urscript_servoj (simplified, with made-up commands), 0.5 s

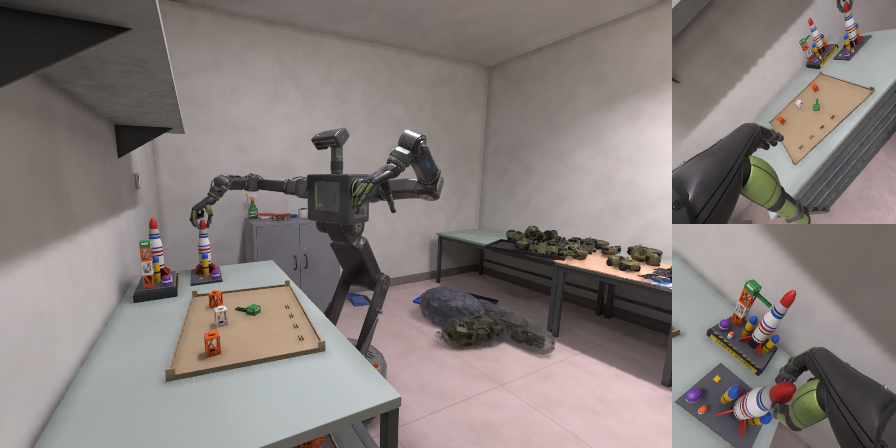R joints 103 67 -99 100 65 -69 57, 542 -380 241, 0 0 -100, 95 -32 0, 23, tips 14 27 124, 24 64 125, 7 66 125, -9 40 61, -21 40 55. L joints 105 80 -76 73 111 -90 -41, 442 500 365, 1 -1 -100, -76 65 -1, 96, tips 15 12 123, 21 -106 124, 4 -106 125, -13 -107 122, -28 -104 102. Torso joints 443. Base. Camera 1213 1003 459, -75 -64 -15, -65 76 0
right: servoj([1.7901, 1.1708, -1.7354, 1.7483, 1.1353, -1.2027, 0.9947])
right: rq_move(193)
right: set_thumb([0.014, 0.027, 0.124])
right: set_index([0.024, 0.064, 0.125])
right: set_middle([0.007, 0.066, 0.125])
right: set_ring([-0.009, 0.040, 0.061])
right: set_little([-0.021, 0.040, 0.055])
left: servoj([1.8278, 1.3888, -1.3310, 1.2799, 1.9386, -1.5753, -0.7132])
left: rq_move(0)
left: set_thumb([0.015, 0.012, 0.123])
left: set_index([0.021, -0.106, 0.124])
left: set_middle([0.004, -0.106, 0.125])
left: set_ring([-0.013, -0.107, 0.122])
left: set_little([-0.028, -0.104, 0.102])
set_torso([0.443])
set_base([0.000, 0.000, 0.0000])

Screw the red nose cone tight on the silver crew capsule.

right: servoj([1.7776, 0.8799, -1.7582, 1.5656, 1.0904, -1.7680, 1.8995])
right: rq_move(232)
right: set_thumb([0.016, 0.039, 0.121])
right: set_index([0.023, 0.059, 0.124])
right: set_middle([0.006, 0.058, 0.122])
right: set_ring([-0.009, 0.041, 0.057])
right: set_little([-0.021, 0.040, 0.052])
left: servoj([1.8282, 1.3902, -1.3308, 1.2807, 1.9391, -1.5756, -0.7133])
set_base([0.000, 0.000, -0.0001])
